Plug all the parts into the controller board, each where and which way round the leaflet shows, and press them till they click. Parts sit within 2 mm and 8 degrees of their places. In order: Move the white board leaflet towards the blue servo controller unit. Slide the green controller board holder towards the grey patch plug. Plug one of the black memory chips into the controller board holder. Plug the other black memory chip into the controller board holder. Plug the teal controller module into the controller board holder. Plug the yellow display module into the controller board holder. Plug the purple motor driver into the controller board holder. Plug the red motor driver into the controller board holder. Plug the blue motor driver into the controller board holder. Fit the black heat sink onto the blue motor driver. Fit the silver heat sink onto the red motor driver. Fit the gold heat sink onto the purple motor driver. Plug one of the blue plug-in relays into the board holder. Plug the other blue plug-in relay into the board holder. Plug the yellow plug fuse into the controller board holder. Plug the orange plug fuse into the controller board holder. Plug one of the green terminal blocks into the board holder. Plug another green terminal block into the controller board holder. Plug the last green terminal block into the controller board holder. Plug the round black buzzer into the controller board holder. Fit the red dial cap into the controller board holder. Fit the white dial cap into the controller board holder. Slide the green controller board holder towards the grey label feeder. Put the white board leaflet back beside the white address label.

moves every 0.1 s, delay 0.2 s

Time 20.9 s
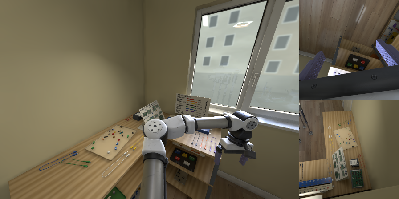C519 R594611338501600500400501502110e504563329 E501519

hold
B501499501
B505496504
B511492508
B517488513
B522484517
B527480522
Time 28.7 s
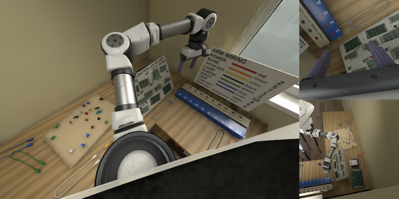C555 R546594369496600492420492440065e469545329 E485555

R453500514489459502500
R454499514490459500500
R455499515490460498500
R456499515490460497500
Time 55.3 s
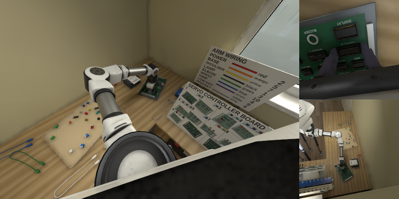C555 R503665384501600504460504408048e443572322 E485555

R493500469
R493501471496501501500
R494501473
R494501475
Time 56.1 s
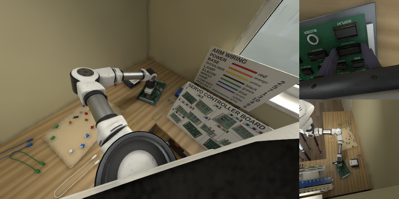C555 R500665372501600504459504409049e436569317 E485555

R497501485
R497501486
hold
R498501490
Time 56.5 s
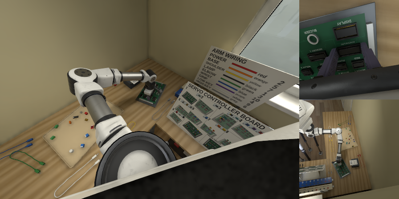C555 R499665370501600503458503409049e435568316 E485555

R500501496
R501501501497500500514
R501501502497500500505
hold
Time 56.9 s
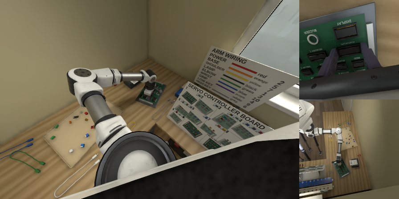C555 R499665370501600502458502409049e435569317 E485555

hold
hold
hold
R500499500
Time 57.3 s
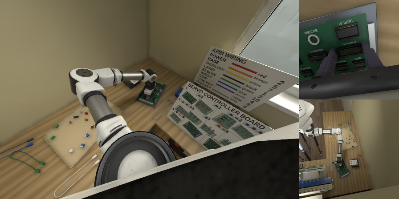C555 R499665370501600500458500409054e436569317 E485555

R500494501
R500488500
R500485500
R500485500
R500491500
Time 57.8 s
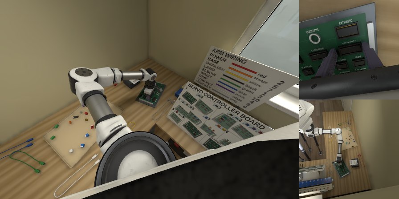C555 R499662371501600500458500409054e435567316 E485555

hold
hold
R494497499500499500473
R487494498500497500500
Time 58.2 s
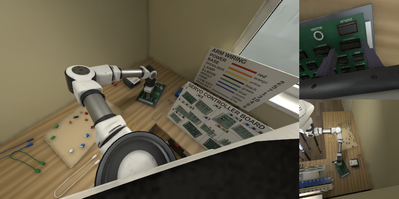C555 R499659370501600500458500409054e435566316 E485555

R475492495500495500500
R464493492500493500500
R450495488500491500500
R440498486500489500500
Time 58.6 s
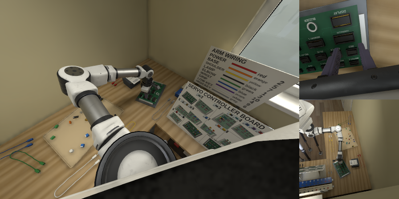C555 R492656369501600500463500407031e432564313 E485555

R433500485500487500500
R431500484500486500500
R430500484500486501500
R430500484500487501500
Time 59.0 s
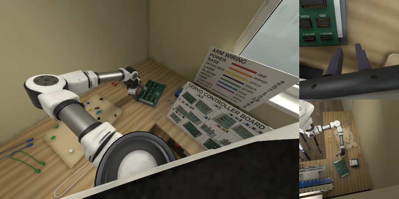C555 R468656364501600500478501402027e420561298 E485555

R430500485499487500500
R430500485499487500500
R430500485500486501500
R431500484500486501500
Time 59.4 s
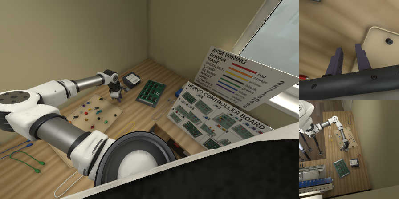C555 R439655357501600500497500400027e411559282 E485555

R433500485500487500500
R436501486500488500500
R446501488500490501500
R458502491500492501500
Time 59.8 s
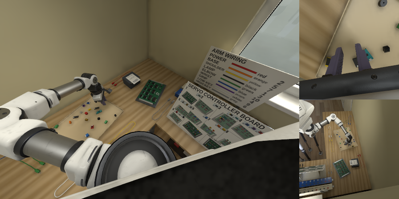C555 R408655350501600500518500402027e406561267 E485555

R473506495500495500500
R484512497500497500500
R493516499
R498516500
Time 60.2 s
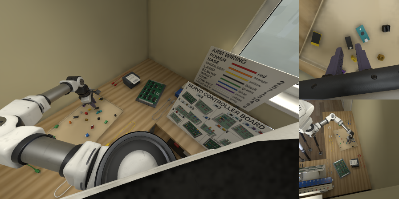C555 R395657348501600500526500403027e405563265 E485555

R501514500
R500510500
R500506500
R500502500
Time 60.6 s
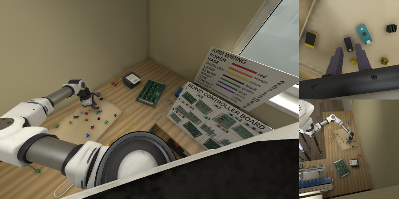C555 R394663347500600500526500404027e405567265 E485555

hold
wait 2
R500506500500499500500
R500511500500498500500
R500513500500498500500
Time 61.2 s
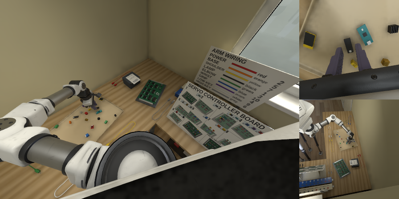C555 R394664347500600500526500404027e405568266 E485555

R499510500
R500508500
R500508500
hold
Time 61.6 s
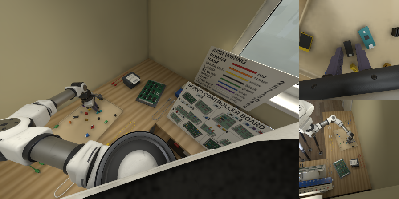C555 R394669347500600500529500404027e405571267 E485555

hold
R500498501
R500495501500500500473
R501494501
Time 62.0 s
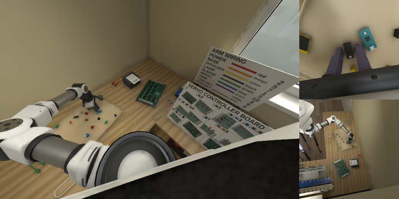C555 R394670348500600500529500404027e405571267 E485555

hold
hold
hold
hold
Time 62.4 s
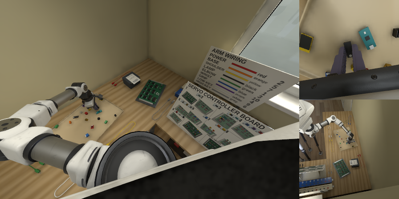C555 R394669348500600500529500404014e405570267 E485555

hold
R499498500
R500494500
R500490500
R500488500
R499489500
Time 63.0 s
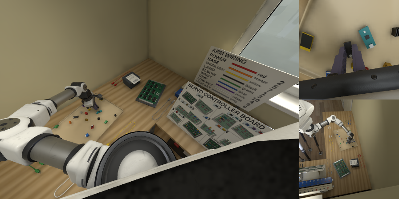C555 R394667348500600500529500404013e405570267 E485555

R500492500
R500496500
R500498500
hold
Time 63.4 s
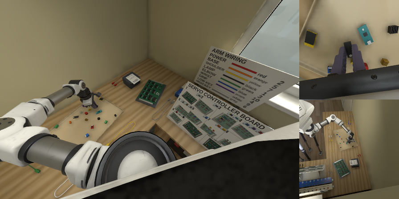C555 R394663348500600500529500404013e405567266 E485555

hold
R505496502500499500500
R512491504500497500500
R525486508500495500500
R536485512500492500500e505483512
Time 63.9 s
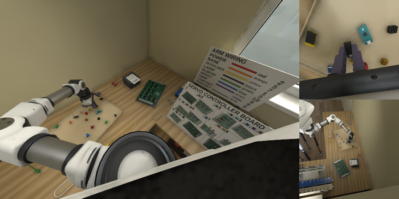C555 R395662348500600500530500404013e405566266 E485555

R550490517500489500500
R560495521499487500500
R566499523500486500500
R568500524500486500500
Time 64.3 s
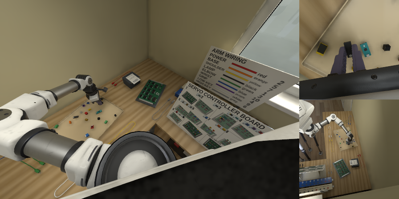C555 R408657353500600501539501408013e407560270 E485555

R568500524500485499500
R569499524500485499500
R569500524500485500500
R569500524500485500500
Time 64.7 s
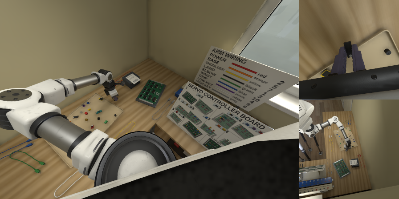C555 R439657363500600500559500419013e414558289 E485555

R568500524500485500500
R568500524501485500500
R568500524501485500500
R568500523501485500500
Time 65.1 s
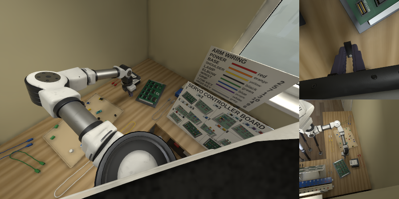C555 R468657373500600500575500433013e426559306 E485555

R563500522500486500500
R556500520500488500500
R543500515500491500500
R531501511501493500500
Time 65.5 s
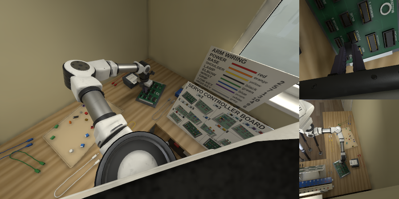C555 R494657382500600500587500450013e442562321 E485555

R518503506
R508506503
R502506501500499499500
R500505501
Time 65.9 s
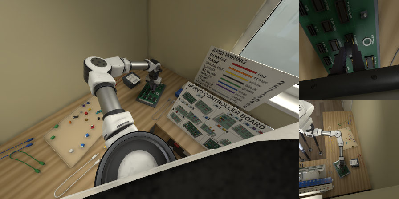C555 R506658386500600500590500457013e449564325 E485555

R500503500500500500500
hold
hold
hold
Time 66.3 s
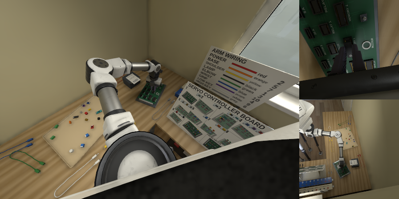C555 R506659386500600500591500458013e449565326 E485555

hold
R500502500
R500504500
R500505500
R500505501
R500506501
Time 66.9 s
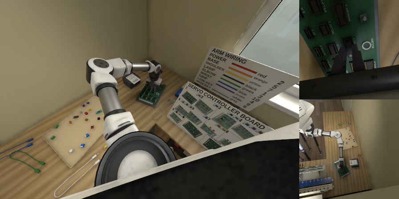C555 R506660386500600500591500458013e449565326 E485555

R500506500
R500507500
R500509500
R499511500
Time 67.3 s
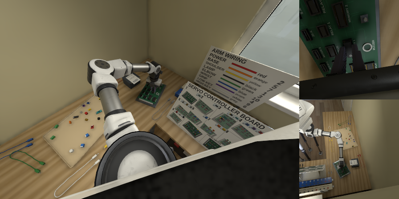C555 R506662387500600500591500458013e450566326 E485555

R499512500
hold
R500509500
hold
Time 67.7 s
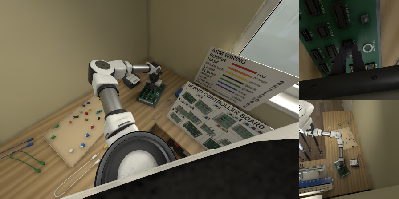C555 R506663387500600500591500458013e450567327 E485555

hold
R500504500
R500499500
R500498500
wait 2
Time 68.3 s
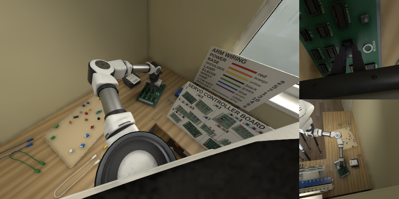C555 R506663386500600500591500458013e450567326 E485555

R500498500500500500515
R500498500500500500507
hold
hold
R499498499
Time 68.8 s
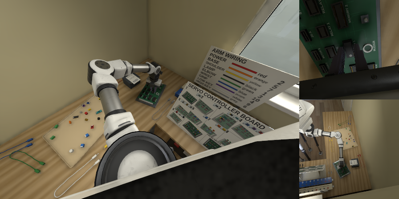C555 R506663386500600500591500458027e450567326 E485555

R498494499
R493489497500501500500
R485485494500503500500
R473486489500505500506
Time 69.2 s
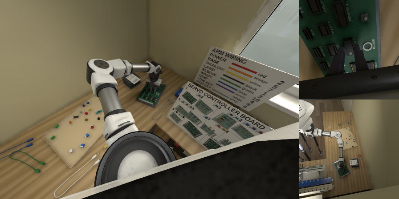C555 R506661386500600500591500458020e449566326 E485555

R461491485500507500500
R450496480500510500500
R441499476500512500500
R436500474500512500500
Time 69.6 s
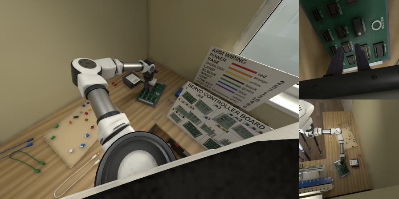C555 R491656380500600501586500448026e437560317 E485555

R435500473499512500500
R435500474499513500500
R435500474499513500500
R434501474500513500500
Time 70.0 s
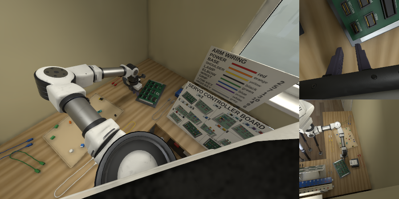C555 R464656370500600501575500434026e422557300 E485555

R434501473500513500500
R435500473500513500500
R435500474500513500500
R435500475500513500500
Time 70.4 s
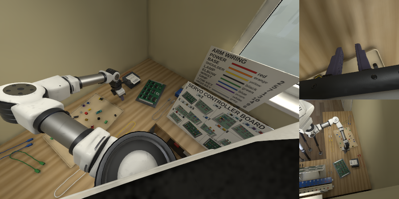C555 R437656359500600501562501421026e411557281 E485555

R435501474499513500500
R435500474499513500500
R434500474500513501500
R434500474500512501500
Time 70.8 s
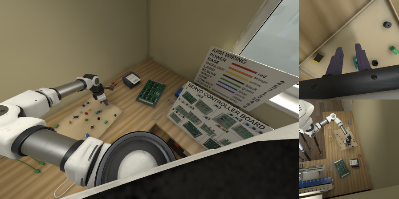C555 R411656348501600500546500411026e406559266 E485555

R435501474500513500500
R436500475500513500500
R437500476500512501500
R444500478500511501500
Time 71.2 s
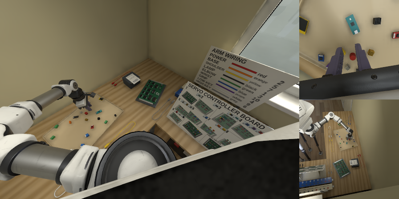C555 R384656338500600501530500405026e404563256 E485555

R453501481500509500500
R466503487500507500500
R478507492500505501500
R489512496
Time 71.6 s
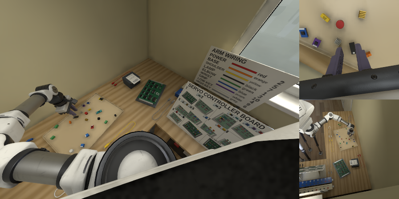C555 R364656330501600501517500401026e403568254 E485555

R495515499
R499514500
R500511500
R500507500
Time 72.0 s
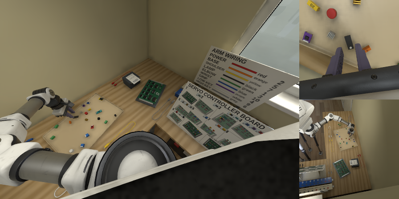C555 R361661329500600501515501401026e403571254 E485555

hold
hold
hold
R501505499500498500500
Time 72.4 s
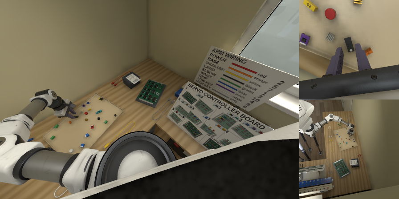C555 R361663329500600501515501401026e403573255 E485555

R501509499500497500500
R501511499500497500500
R500509500
R500507500
R500505500
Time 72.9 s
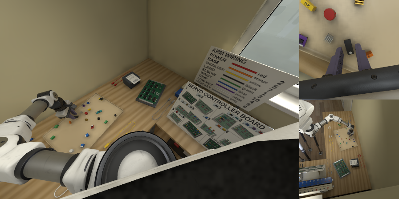C555 R361667328500600501518501402026e403575255 E485555

hold
hold
R500500500500500500474
hold
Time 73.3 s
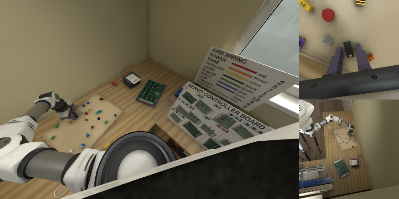C555 R361669328500600501518501402026e403575255 E485555

hold
hold
hold
hold
R500499500
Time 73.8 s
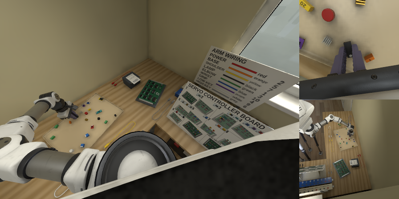C555 R361669328500600501518501402013e403575255 E485555

R500497500
R499494500
R499491500
R500488500
R500489500
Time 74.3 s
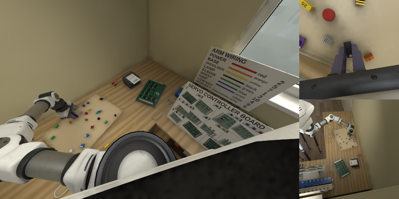C555 R361667329500600501518501402013e403575255 E485555

R500492500
R500496500
hold
hold
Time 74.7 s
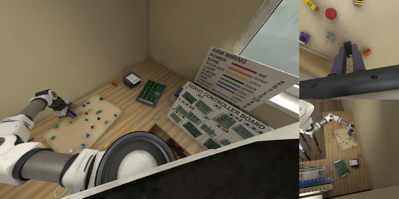C555 R361663329500600501518501402013e403572255 E485555

hold
R506496502500499500500
R513491506500498500500
R524486512500496500500
R536485517500494499500
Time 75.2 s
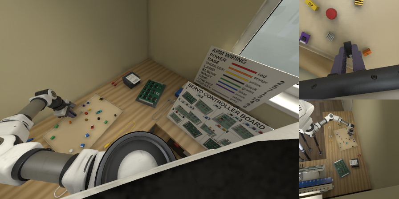C555 R362663329500600501519501402013e403572254 E485555

R550489524500491499500
R559495528500489499500e504481516
R565499531499488500500e505484523
R567500532499488500500
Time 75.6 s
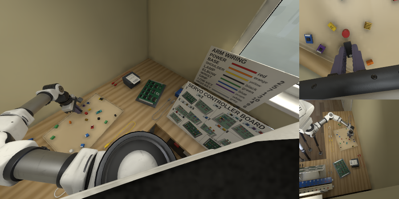C555 R379657337500600501529501404013e404564257 E485555

R568500533500488500500
R567500532500488500500
R567500532500488499500
R567500532500488499500
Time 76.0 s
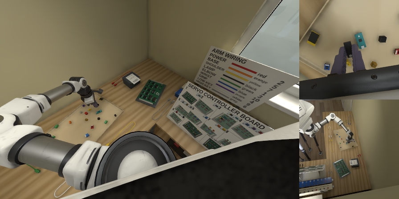C555 R406657350499600500545500411013e407560270 E485555

R567500532501488500500
R566499532501488500500
R566500532500488500500
R567500532500488500500
